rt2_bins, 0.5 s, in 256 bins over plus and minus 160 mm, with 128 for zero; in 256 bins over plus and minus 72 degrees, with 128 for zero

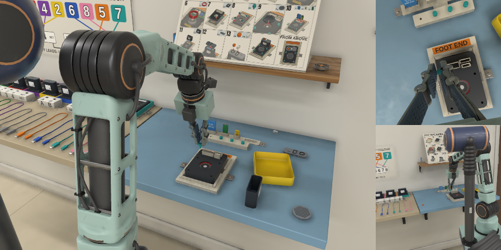R 505 172 88, 33 10 -94, 25 -97 -1, 10. Base. Camera -148 -317 578, 68 56 -48, 63 -77 -1

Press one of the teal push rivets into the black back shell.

0 111 122 120 128 128 128 255 128 128 128
